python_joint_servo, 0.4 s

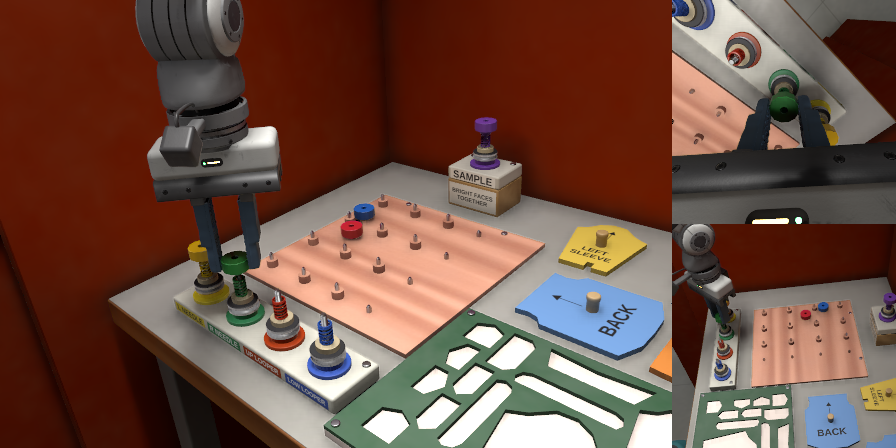R joints 0 29 125 0 26 -16, 481 -1 83, 0 0 -100, -27 96 0, 26. Torso joints 526. Base. Camera 7 -243 368, 86 25 -45, 23 -97 -9
arm.servo_j([0.005, 0.501, 2.188, 0.008, 0.456, -0.284])
arm.gripper.move(0.026)
torso.move(0.526)
base.move(0.000, 0.000, 0.000)

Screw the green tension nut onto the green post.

arm.servo_j([0.005, 0.510, 2.187, 0.008, 0.447, -0.284])
arm.gripper.move(0.016)
